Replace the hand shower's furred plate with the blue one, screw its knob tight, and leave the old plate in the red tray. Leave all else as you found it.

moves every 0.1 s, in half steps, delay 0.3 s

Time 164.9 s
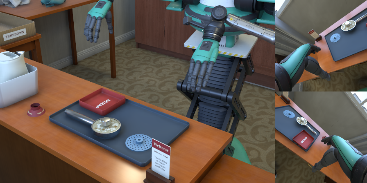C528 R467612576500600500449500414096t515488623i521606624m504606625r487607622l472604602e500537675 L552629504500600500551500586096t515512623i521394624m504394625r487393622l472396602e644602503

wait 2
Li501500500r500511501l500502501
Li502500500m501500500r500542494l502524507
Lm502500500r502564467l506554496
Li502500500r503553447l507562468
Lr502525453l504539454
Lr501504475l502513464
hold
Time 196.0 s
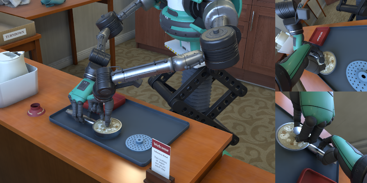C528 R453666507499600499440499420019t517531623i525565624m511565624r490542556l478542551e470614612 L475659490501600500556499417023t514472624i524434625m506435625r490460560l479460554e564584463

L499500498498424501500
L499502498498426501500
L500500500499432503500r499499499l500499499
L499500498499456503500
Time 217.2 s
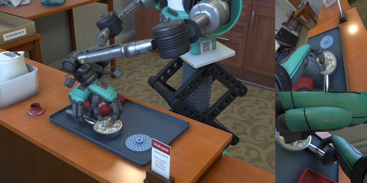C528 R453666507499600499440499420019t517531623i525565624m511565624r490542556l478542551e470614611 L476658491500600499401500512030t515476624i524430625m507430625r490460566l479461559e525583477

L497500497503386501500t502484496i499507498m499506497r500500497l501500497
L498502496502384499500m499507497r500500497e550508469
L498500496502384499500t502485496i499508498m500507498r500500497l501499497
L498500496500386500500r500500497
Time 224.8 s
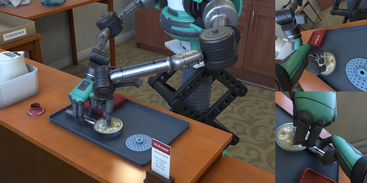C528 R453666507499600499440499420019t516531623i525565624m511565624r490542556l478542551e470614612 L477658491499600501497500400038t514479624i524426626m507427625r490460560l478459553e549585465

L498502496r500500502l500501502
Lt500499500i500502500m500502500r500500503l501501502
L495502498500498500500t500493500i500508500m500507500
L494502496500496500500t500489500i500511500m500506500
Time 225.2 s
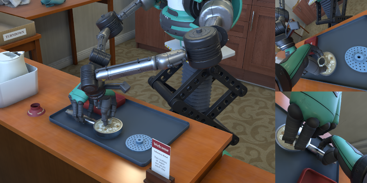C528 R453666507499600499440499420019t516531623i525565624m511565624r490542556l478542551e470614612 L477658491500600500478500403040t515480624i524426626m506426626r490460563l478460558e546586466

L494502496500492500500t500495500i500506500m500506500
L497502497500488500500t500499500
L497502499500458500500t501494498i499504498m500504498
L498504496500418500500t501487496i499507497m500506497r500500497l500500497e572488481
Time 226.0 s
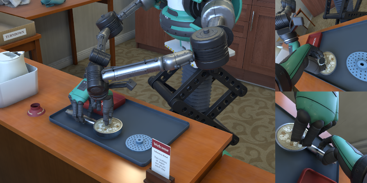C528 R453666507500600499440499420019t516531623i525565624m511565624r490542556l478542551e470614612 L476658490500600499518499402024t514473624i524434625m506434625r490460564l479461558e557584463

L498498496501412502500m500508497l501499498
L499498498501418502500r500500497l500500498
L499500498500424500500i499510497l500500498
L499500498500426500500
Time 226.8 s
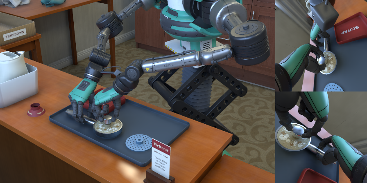C528 R453666507499600499440499420019t516531623i525565624m511565624r490542556l478542551e470614611 L477657490500600500599500486023t515472624i524433625m506434625r491460558l479460553e577582463

L497502499r499498499
L497498499499502498500
L499488498499514498500
L502476499500528500500
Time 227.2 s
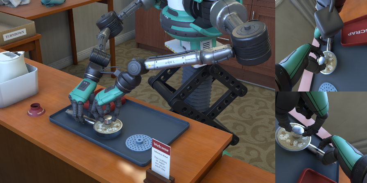C528 R453666507499600499440499420019t516531623i525565624m511565624r490542556l478542551e470614611 L477657490499600500600501493024t515472624i524433626m506434625r490459556l478458551e577582463

L509474501500536500500
L517482506500538500500
L525494509502540499500
L532502511502540499500
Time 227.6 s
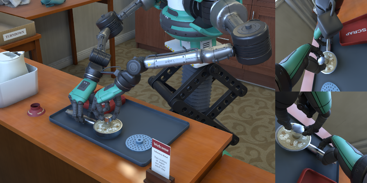C528 R453666507499600499440499420019t516531623i525565624m511565624r490542556l478542551e470614611 L478653490500600499598500478024t515473624i524433626m506434625r490458556l478458551e579581463

L537506511500540500500t501490497i499507498r500499500
L538506513500540500500
L538508515502540499500
L538508513501538497500t501490498
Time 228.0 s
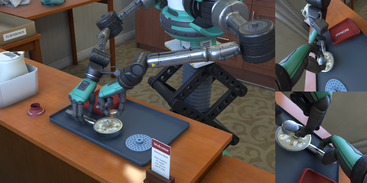C528 R453666507499600499440499420019t516531623i525565624m511565624r490542556l478542551e470614611 L484652493499600500588501452024t515473624i524434626m506434625r490458556l478458551e583580464

L539508512499538498500
L539510512500540500500t501489497i499507498
L538514513500540500500t501490497i499506498m500503498
L533518512501536497500
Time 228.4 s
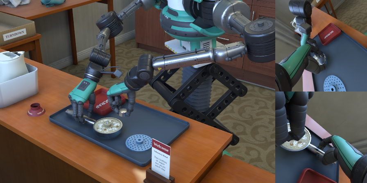C528 R453666507499600499440499420019t516531623i525565624m511565624r490542556l478542551e470614611 L492653496499600500572500431024t515473624i524434625m506434625r490457556l478458551e586580464

L530532509501524497500t501490498
L526546507499514498500
L517558504
L504556500
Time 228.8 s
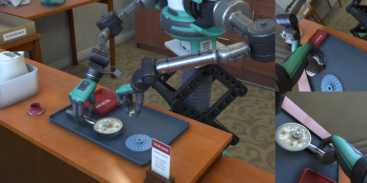C528 R453666507499600499440499420019t516531623i525565624m511565624r490542556l478542551e470614611 L499656498499600500555500416024t515473624i524434625m506434624r490457556l478458551e587580465

L497546499
L497530499
L497514499
hold
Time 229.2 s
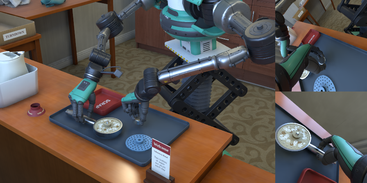C528 R453666507499600499440499420019t516531623i525565624m511565624r490542556l478542551e470614611 L502668499500600499552499414024t515473624i524434625m506434624r490457556l478458551e585582464

Lt502488497i499507498m500504499
Lt502487496m500505499
L497502499t502485496i499508498
hold
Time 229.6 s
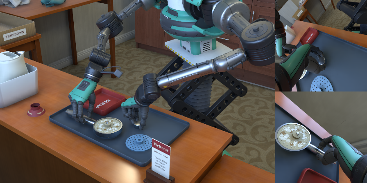C528 R453666507499600499440499420019t516531623i525565624m511565624r490542556l478542551e470614611 L502669499500600499552500414024t515473624i524434625m506434625r490457556l478458551e584583464

hold
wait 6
Lt502490498i499506499m500504499
L499504498t500498500i500501500m500501500
Lt500501500i500499500m500499500
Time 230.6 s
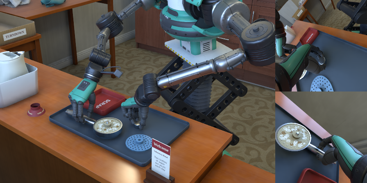C528 R453666507499600499440499420019t516531623i525565624m511565624r490542556l478542551e470614611 L502669499500600499552500414024t515473624i524434625m506434625r490457556l478458551e584583464

Lt500501500i500498500m500498500
L499506498502500499500t500502500i500497500m500498500
Lt500502500i500497500m500497500
Lt500507500i500492500m500492500r500501502l500501501
Lt501509500i500491500m500492500r500500504l500501503
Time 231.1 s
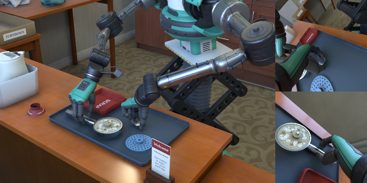C528 R453666507499600499440499420019t516531623i525565624m511565624r490542556l478542551e470614611 L502669499500600500552500414027t514475624i524433625m506433625r490457556l478458551e584583464

Lt501510500i500491500r500501504l500501503
Lt501509501i500493501m500496501r500502506l501502506
Lt501507501i500495501m500497501r500502505
Lm500497501r500501504l500500503
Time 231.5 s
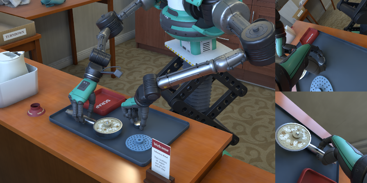C528 R453666507499600499440499420019t516531623i525565624m511565624r490542556l478542551e470614611 L502669499500600500552500414040t515480624i524425625m506426625r490458559l478459553e584583464

L497504499r500500502l500500502
L497502499t500500501i500498500m500499500r500500502l500500502
L497494499t500491499i500503500m500503499r500500501l501500501
L498474496t501484497i500507499m500507498r500500497l501500498
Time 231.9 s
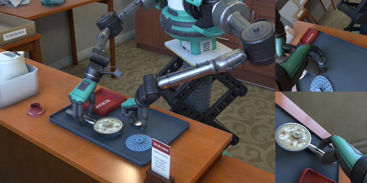C528 R453666507499600499440499420019t516531623i525565624m511565624r490542556l478542551e470614611 L502669499500600500552500414046t515485624i524423625m506424625r490460564l478460558e584583464

L498454496t501481496i499510499m500509498r500500497
L499448498t500504501i500499500m500498501r500500501l500500501
L497458499t499510502r500500502l500500502
L497478499
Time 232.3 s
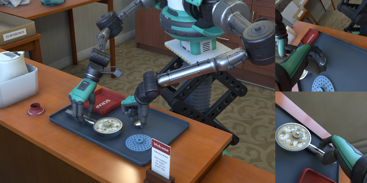C528 R453666507499600499440499420019t516531623i525565624m511565624r490542556l478542551e470614611 L502662499500600500552500414024t516470622i523430625m506431623r490460563l479461557e586581464

L497494499r500500501
hold
hold
hold
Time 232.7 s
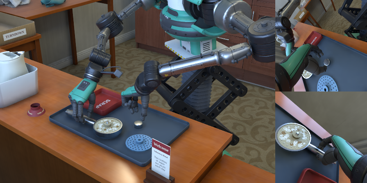C528 R453666507499600499440499420019t516531623i525565624m511565624r490542556l478542551e470614611 L502658499500600500552500414042t515481624i524425625m506425625r490460566l479461559e588580465

Lt500502500i500498501m500501499
Lt500509501i498489502m499513492
Lt500520501i496478501m499528474
Lt500524500i494478499m500529462
Lt501518499i495481497m501516463
Lt500513497i495490497m501505474
Lm500501488
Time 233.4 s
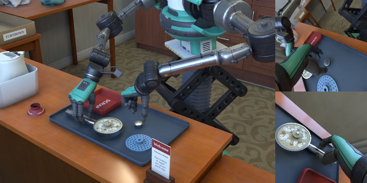C528 R453666507499600499440499420019t516531623i525565624m511565624r490542556l478542551e470614611 L502658499500600500552500414056t515499626i520404627m505451601r490460566l479461559e588580465

Lm500501494
Lt500497501i500501500
L494500496500502500500t500489502i500506502
L490500496500504500500t500485501i500511502
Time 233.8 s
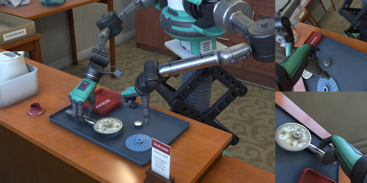C528 R453666507499600499440499420019t516531623i525565624m511565624r490542556l478542551e470614611 L502658499500600500552500414071t515512623i515394624m506457576r490460566l479461559e588580465

L483498494500506500500t500487498i500515499
L477498492500508500500t500491494i500512497
L472496490500510500500t500491487i500509491
L469496489500512500500t501490484i500510484
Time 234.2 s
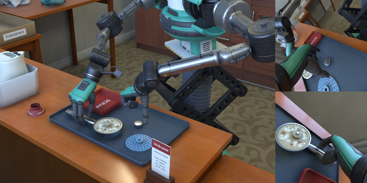C528 R453666507499600499440499420019t516531623i525565624m511565624r490542556l478542551e470614611 L501658499500600500550500414055t515499625i515403626m506457574r490460566l479461559e586581464

L465496488500514500500t501490488i501511486
L462496487500514500500i501510491
L460498486499514498500i501503497
L460500486499514498500t500496499i500503499
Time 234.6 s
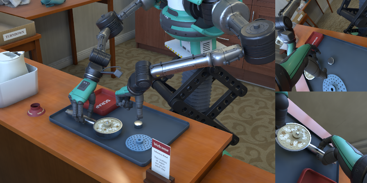C528 R453666507499600499440499420019t516531623i525565624m511565624r490542556l478542551e470614611 L495657497499600500542500409031t516485609i516421610m506457574r490460566l479461559e580582463

L460500486500514500500t500497499i500502499
L462502485500514500500t500500499i500501500
L464502486500516500500t500501500i500501500
L465504488500516500500t500497499i500504499m500500498r500500499l500500499e453502502
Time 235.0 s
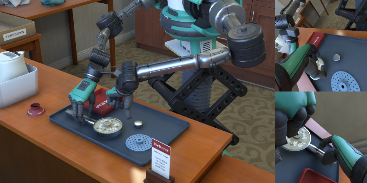C528 R453666507499600499440499420019t516531623i525565624m511565624r490542556l478542551e470614611 L488656494500600500534500406025t516481607i516426608m506457574r490460566l479461559e571584462

L465506488500514500500t500498500i500501500m501500500r500500501l500500501
L469508489500512500500t500498500i500503500r500500499l500501500
L475508491500512500500i500498501m500500501r500500501l500500501
L478506494500510500500
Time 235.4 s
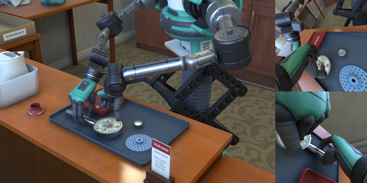C528 R453666507499600499440499420019t516531623i525565624m511565624r490542556l478542551e470614611 L480657492500600500523500403021t516479606i517429607m506457573r490460565l479461559e561585463

L483506494500508500500
L487504494
L491504495499504498500
hold
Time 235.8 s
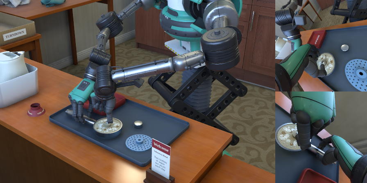C528 R453666507499600499440499420019t516531623i525565624m511565624r490542556l478542551e470614611 L477658491500600500516500401021t516478606i517428608m506457574r490460566l478461560e555586464

hold
hold
hold
L496516500503500501500
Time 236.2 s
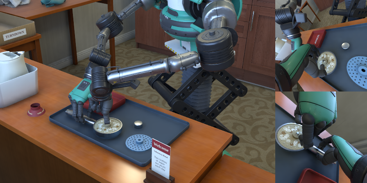C528 R453666507499600499440499420019t516531623i525565624m511565624r490542556l478542551e470614611 L475658490500600499514499401021t516478606i517427608m506457574r490460566l478461560e554587464

L494530500
L496536500
L497532499
L497528497
L497524499
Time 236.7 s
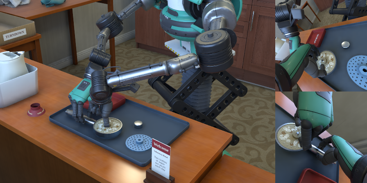C528 R453666507499600499440499420019t516531623i525565624m511565624r490542556l478542551e470614611 L475663490500600501514501401021t516478606i517427608m506457574r490460566l478461560e553588465

L497516499
hold
hold
Lt501495500i500504501
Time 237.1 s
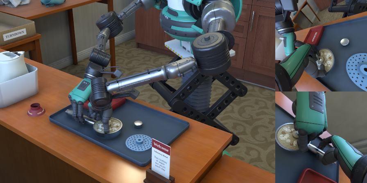C528 R453666507499600499440499420019t516531623i525565624m511565625r490542556l478542551e470614611 L475667490500600501514501401021t516478606i517428607m506457574r490460566l478461560e552590465

hold
hold
Li500504500
Li500504500
Lt500499500i500504500
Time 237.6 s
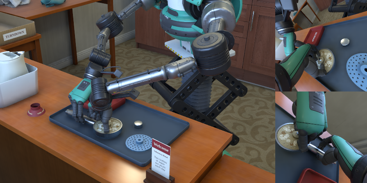C528 R453666507499600499440499420019t516531623i525565624m511565625r490542556l478542551e470614611 L475667490499600501514501401016t517475606i517431607m506457574r490460566l478461560e552590465

Lt500498501i500504501
Lt500497501i500504501
Lt500496500i500504501
Lt500500499i500501500
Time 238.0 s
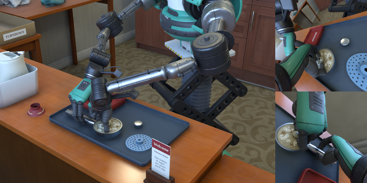C528 R453666507499600499440499420019t516531623i525565624m511565625r490542556l478542551e470614611 L475667490499600500514501401012t517473606i518436607m506457574r490460566l478461560e552590465

Lt501490495i502510495m500500499r500500498l501500498
Lt503479489i504519488m500500497r500500497
Lt504472484i506525483l501500497
Lm500500497r500500497
L499504498t504471483i506526482m500500497r500500497l501500497
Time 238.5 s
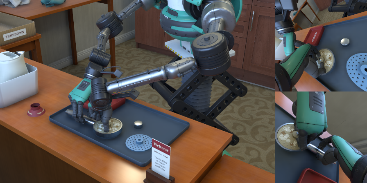C528 R453666507499600499440499420019t516531623i525565624m511565625r490542556l478542551e470614611 L475667490499600500514501401009t517471606i518437607m506457573r490460565l479461559e552590465

L499500498m500500497r500500497
L499498498i506527481m500500497r500500497l500500498
L499494498t504472482m500500497r500500497l500500498
L500490500
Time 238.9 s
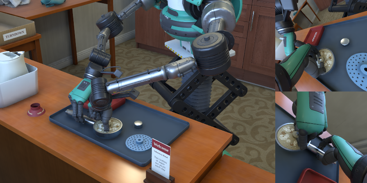C528 R453666507499600499440499420019t516531623i525565624m511565624r490542556l478542551e470614611 L475666490500600500514500401008t517470607i518436608m506457569r490460561l480461555e552590465

L500486500i507528479m500500497r500499497l500499498
L497482499
L497480499
L497480499m500499498r499499499l500499499
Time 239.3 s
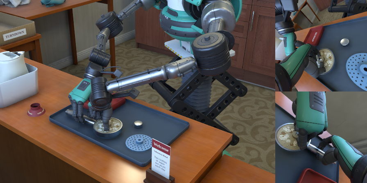C528 R453666507500600499440499420019t516531623i525565624m511565624r490542556l478542551e470614612 L475666490500600500514500401008t517469607i518436608m506457566r491460558l479460553e552590465

L498482501
L498484501
L499478498m500499499r500498499l500499499e501486497
L499478498
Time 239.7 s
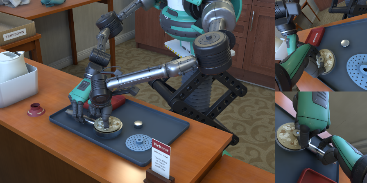C528 R453666507499600499440499420019t516531623i525565624m511565624r490542556l478542551e470614612 L475663490500600500514500401008t517469608i518436608m506456563r490459557l478459552e553589465

L499482498
L499494498
L497498499
L497504499
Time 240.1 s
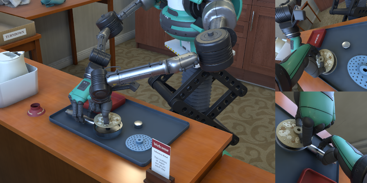C528 R453666507499600499440499420019t516531623i525565624m511565625r490542556l478542551e470614611 L475659490499600500514501401008t518469607i517436608m506455562r490457556l478458551e553587464

hold
hold
Rt504535484i497484495m495481492r500501500 L499498498
R497522503t501513496i499494498m498494498 L499496498
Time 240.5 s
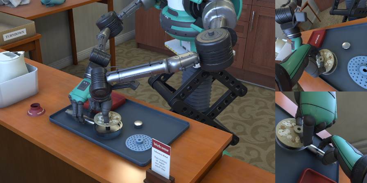C528 R453666507499600499440499420019t516531623i525565624m511565624r490542556l478542551e470614611 L475659490499600500514500401008t518469607i517436608m506455562r490457556l478458551e553587464

R497520503t500499500i500501500m501500500r500499500 L497492499
R498514505t500499500i500501500m501501500r500499500 L497494499
R498496505t500499500i500502500m501501500 L497492499
R495464504t500499500i500502500m500502500 L499492503
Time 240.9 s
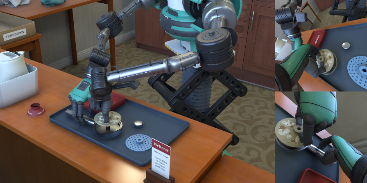C528 R453667507499600499440499420022t516529623i525566624m510566625r490542556l478542551e470614611 L475658490500600500514500401008t518469607i517436608m506455562r490457556l478458551e554587464

R478446515t500494500i500506500m500505500r500500501l500499501 L496492523500498500500
R456446531t500488500i500512501m500510500r500498503 L492500544
R432464549t499487501i500512501m498511500r500499506l501498505 L484502571500498500500
R417484562i499507500m498507500r500499504l501499503 L479502591500498500500e473500507
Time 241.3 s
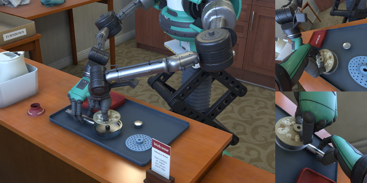C528 R450661509499600500440500420030t516525624i525570625m511570625r490541557l478541551e469613613 L474656493500600501515501401008t518469607i517436608m506455562r490457556l478458551e554586464

R409498567502500499500m496503500r500500503l501498504 L476498600500496500500e469500508
R412498566t500499500r500500502l500499504 L477498602e461500511
R417498562i499500500r500500502 L479504602e456504514
R424498557m499500500r500500502 L480510599500498500500
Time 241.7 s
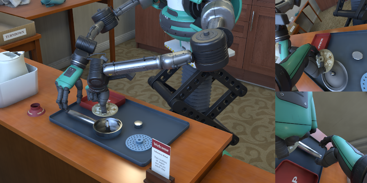C528 R436657520500600500440500420050t515514624i525580625m509579625r490540561l479540555e464610623 L470657508500600500516500401008t518469607i517436608m506455562r490457556l478458551e549586466

R440500544r500500502l501500502 L480520594500496500500
R460498529r500500502 L479522586
R481500516r500500502 L485520564501498502500
L491514541501498502500
